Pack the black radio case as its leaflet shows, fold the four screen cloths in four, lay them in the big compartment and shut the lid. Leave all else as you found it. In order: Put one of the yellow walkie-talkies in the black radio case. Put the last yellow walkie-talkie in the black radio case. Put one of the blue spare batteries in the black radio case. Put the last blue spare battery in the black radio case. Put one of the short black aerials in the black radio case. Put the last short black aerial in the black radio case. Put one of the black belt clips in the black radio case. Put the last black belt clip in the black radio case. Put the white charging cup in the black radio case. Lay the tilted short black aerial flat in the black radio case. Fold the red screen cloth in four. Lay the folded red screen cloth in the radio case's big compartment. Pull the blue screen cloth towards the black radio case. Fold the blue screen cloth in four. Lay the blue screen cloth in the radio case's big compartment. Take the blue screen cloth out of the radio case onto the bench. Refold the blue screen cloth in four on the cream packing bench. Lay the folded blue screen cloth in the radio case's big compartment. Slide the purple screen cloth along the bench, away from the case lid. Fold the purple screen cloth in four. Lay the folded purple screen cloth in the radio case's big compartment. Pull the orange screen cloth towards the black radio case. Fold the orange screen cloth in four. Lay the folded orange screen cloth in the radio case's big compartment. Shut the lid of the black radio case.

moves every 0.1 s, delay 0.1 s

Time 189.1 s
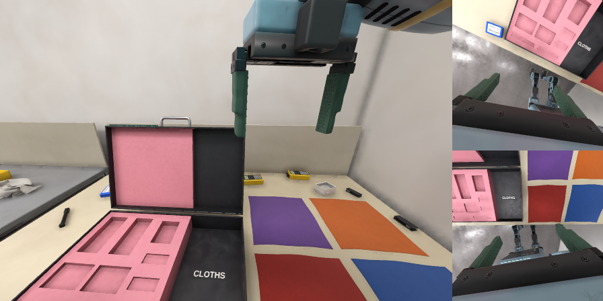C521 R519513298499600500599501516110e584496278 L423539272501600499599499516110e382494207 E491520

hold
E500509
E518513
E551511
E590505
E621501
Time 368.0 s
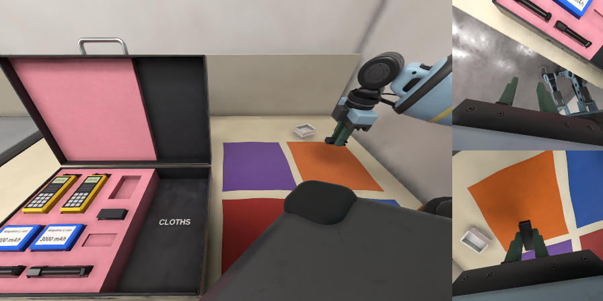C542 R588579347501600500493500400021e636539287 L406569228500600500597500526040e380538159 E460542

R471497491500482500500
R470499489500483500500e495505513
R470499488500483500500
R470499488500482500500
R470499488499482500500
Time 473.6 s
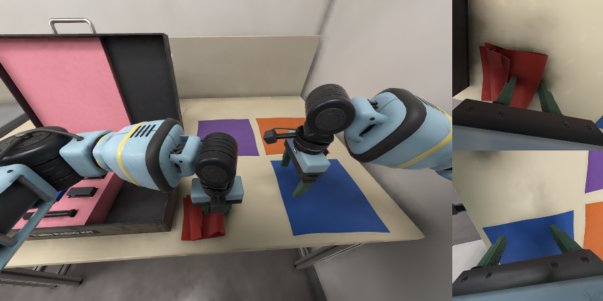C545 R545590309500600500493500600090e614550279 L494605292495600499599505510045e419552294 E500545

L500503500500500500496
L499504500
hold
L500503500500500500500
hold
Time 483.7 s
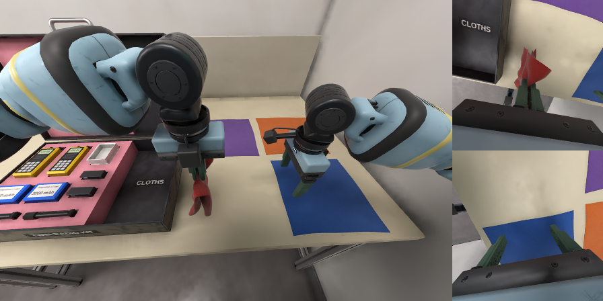C545 R545590309500600499493500600090e614550279 L485571297500600499600500506004e410531291 E500545

hold
hold
hold
hold
hold
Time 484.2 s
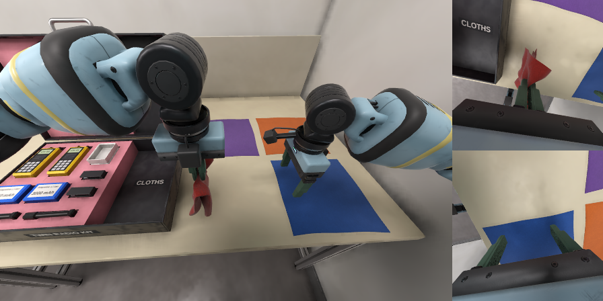C545 R545589309500600500493500600090e614550279 L485571297500600499600500506004e410531291 E500545

hold
hold
hold
L497496504
L492493509501500500500
L488489513e489489494
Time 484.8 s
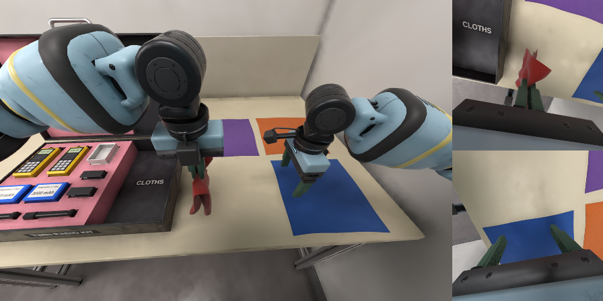C545 R545590309500600500493500600090e614550279 L484570299500600500600500506004e409530290 E500545

L485487515e488483492
L484485517e488485492
L482486519
L480489519
L479492518
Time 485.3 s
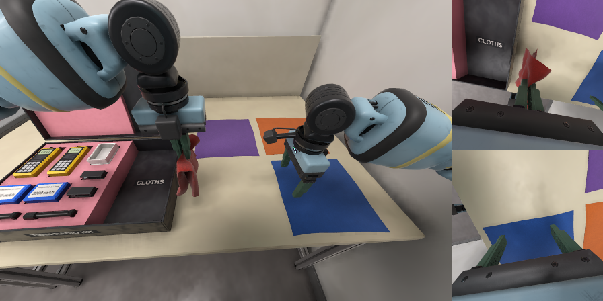C545 R545590309500600500493500600090e614550279 L474563309500600500600500506004e402525287 E500545

L478495517
L476498517
L475499517e485493490
L475500517e485491489
L475499517e487496491
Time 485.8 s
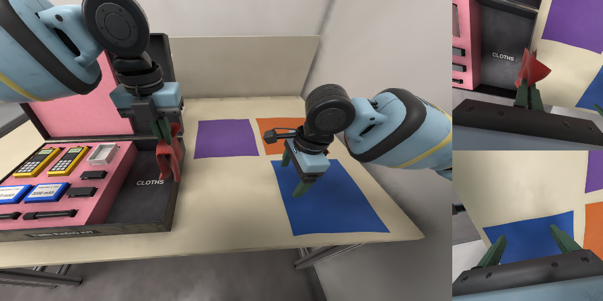C545 R545590309500600500493500600090e614550279 L462562318500600500600500506004e395524282 E500545

L475500517
L475500517
L475501516
L476501516
L476503515
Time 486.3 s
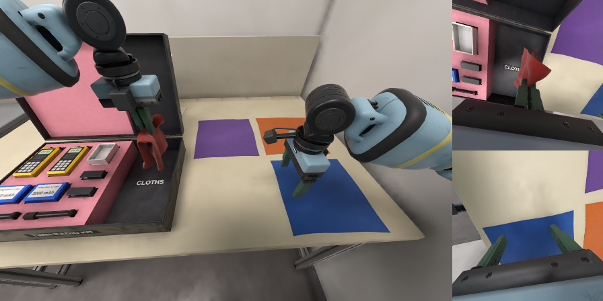C545 R545590309500600500493500600090e614550279 L448562327500600500600500506004e390525279 E500545

L475507512
L474510510
L474512508
L475513507
L477513506e489503491
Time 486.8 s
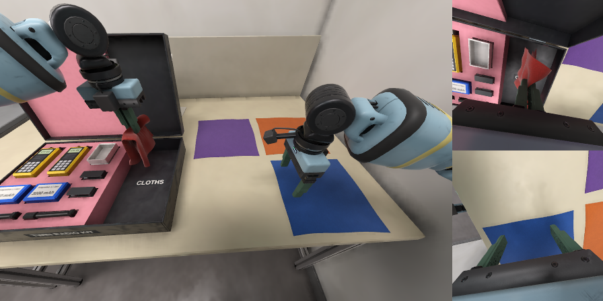C545 R545590309500600500493500600090e614550279 L434567332500600500600500506004e384530276 E500545

L479512505e490504492
L484508504e494505496
L489506503e495504496
L494504502e498500498
Le499500499
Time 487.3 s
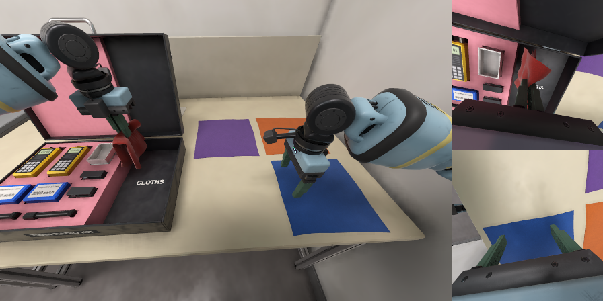C545 R545589309500600499493501600090e614550279 L426572334500600500600500506004e381531273 E500545

hold
hold
hold
hold
hold
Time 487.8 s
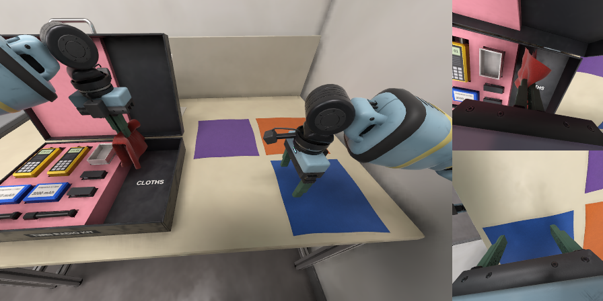C545 R545590309500600499493500600090e614550279 L426572334500600500600500506004e381531273 E500545

hold
hold
hold
L500503500
L500507500
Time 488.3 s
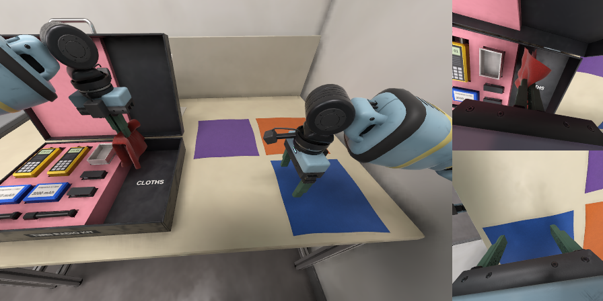C545 R545590309500600500493500600090e614550279 L427572334500600500600500506004e381531273 E500545

L499511500
L499513499500499500500
L499515499
L500515500
L503514500
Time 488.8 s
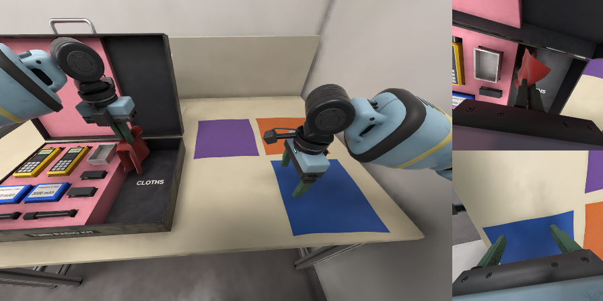C545 R545590309500600500493500600090e614550279 L426579334500600500600500507004e380535273 E500545

L506513500
L508512501
L510512501
L511512501
L511511501
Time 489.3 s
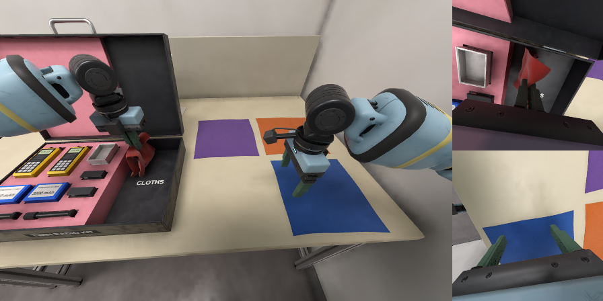C545 R545590309500600500493500600090e614550279 L431586334500600500600500507004e381538275 E500545

L511510501
L512510501
L512510501e505501504
L512510500e506500505
L512510500
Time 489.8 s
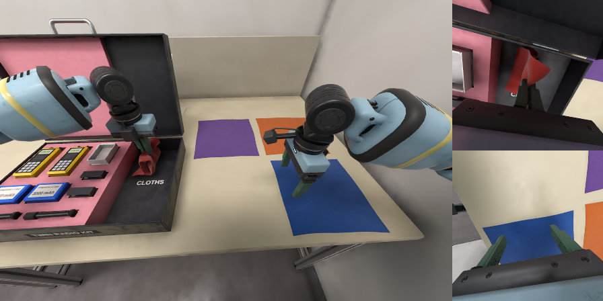C545 R545590309500600500493500600090e614550279 L437592335500600500600500507004e385539278 E500545

L512511501
L512510501
L512510501
L512510501
L512509501
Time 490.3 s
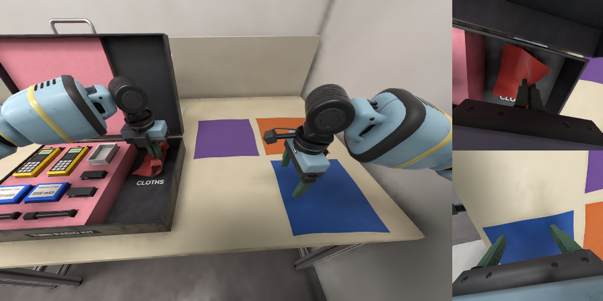C545 R545590309500600500493500600090e614550279 L444597335500600500600500507004e388542281 E500545

L511509501
L510508501
L508506501
L505504501
L503503500
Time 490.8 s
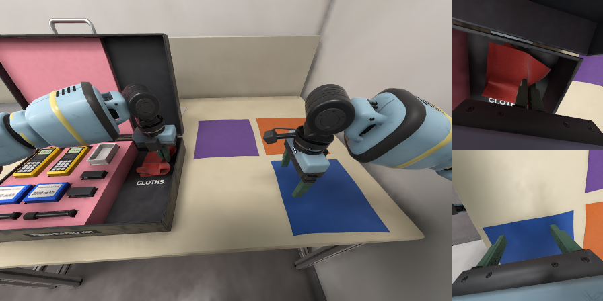C545 R545590309500600500493500600090e614550279 L448601336500600500600500507004e392543283 E500545

L501501500
hold
hold
L500500500500500500530
hold
hold
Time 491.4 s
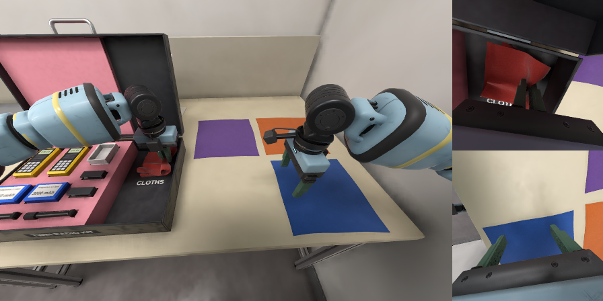C545 R545590309500600500493500600090e614550279 L448601336500600500600500507022e392544283 E500545

hold
hold
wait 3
L499492500
L499483500
L499475499
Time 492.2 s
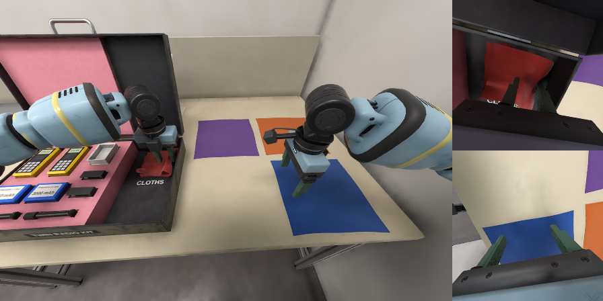C545 R545590309500600499493501600090e614550279 L448599336500600500600500507034e392542283 E500545

L498472498500501500503e498484498
L498475493500505500500
L498481488500509500500
L497488483499513500500
L497491480499516500506
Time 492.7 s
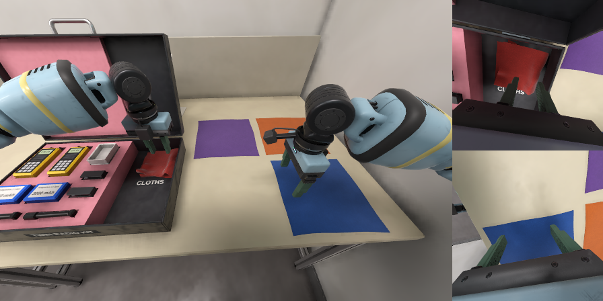C545 R545590309500600500493500600090e614550279 L447587332500600501600500498037e388537280 E500545

L498493479500516500500
L498494478500516500503
L498494478500516500500
L498494479500516500503
L498494479499517500500
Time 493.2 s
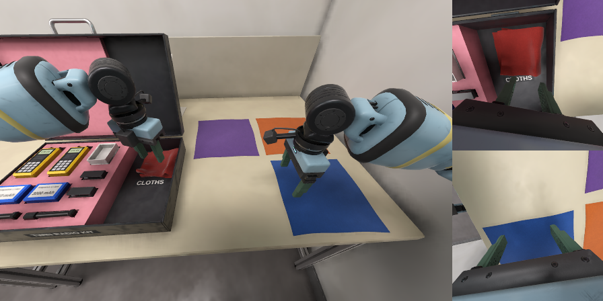C545 R545590309500600499493501600090e614550279 L446583320500600501595500468049e382536275 E500545

L498494479499517500504
L499495481500516500500e493496493
L501496483500516501504e494494494
L503497485500516501500
L503497486500516500504
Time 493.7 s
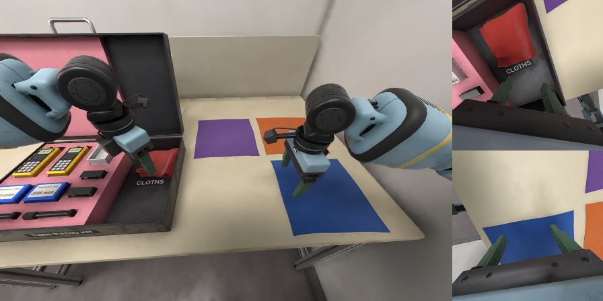C545 R545589309500600500493500600090e614550279 L446580310500600500580500440057e379534272 E500545

L503498486499516500500
L503498486499516500504
L503498486500516500500
L503498487500516500504
L503498488500515500500
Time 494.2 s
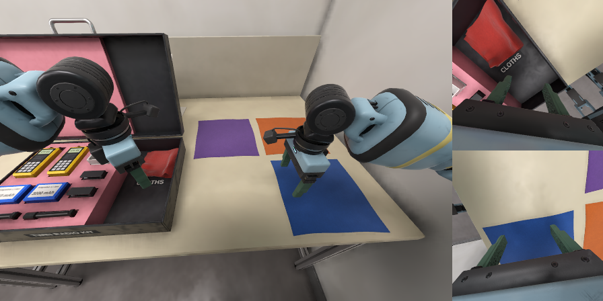C545 R545590309500600499493501600090e614550279 L448579302500600500558500419069e377535271 E500545

L503498489500513500500
L502499491500510500500
L502499494500508500500
L501500497
hold
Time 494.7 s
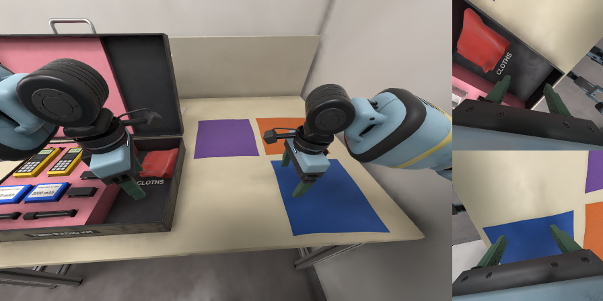C545 R545590309500600500493500600090e614550279 L449578298500600500540500409069e377535270 E500545

L500500500
hold
R500501500
R501505500
R501510500
R501515500
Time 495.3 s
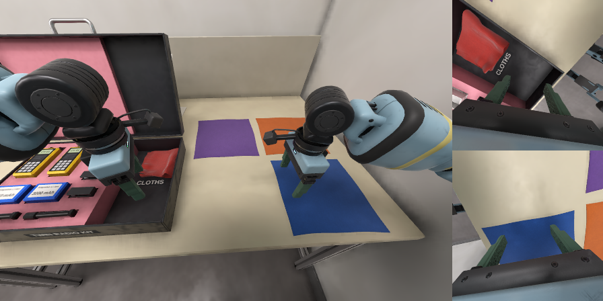C545 R545592309500600500493500600090e615551278 L449578297500600500540500409069e377535270 E500545

R501520499
R501522500
R501521500
R501516500501500500500
R501511500
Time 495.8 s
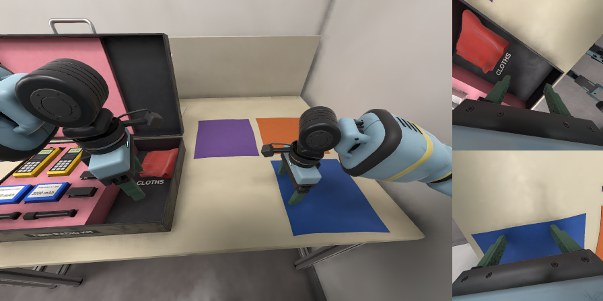C545 R545602309500600500493500600090e615556277 L449578297500600500540500409069e377535270 E500545

R501505500
hold
hold
R500501500
hold
R500502500
